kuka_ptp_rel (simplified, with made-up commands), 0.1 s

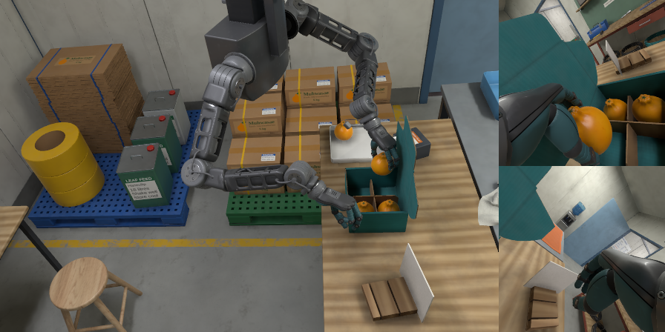R joints -6 51 5 115 30 -49 9, 557 -434 1128, 37 -20 -91, 92 17 34, 14, tips 15 32 124, 24 61 126, 7 61 125, -10 40 66. L joints 55 25 -83 99 18 -58 60, 535 -44 1032, 16 -8 -98, -88 43 -18, 71, tips 15 0 125, 24 -86 126, 6 -86 125, -10 -43 56. Torso joints 542. Base. Camera 860 -1213 2227, -46 55 -69, 85 51 -15

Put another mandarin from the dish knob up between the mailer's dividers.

R: PTP_REL {A1 0.09, A2 -0.03, A3 -0.07, A4 0.01, A5 -0.04, A6 -0.05, A7 0.04}
R: GRIP(14.0)
L: PTP_REL {A1 0.25, A2 -0.30, A3 -0.10, A4 -0.45, A5 0.19, A6 0.11, A7 -0.03}
L: GRIP(56.4)
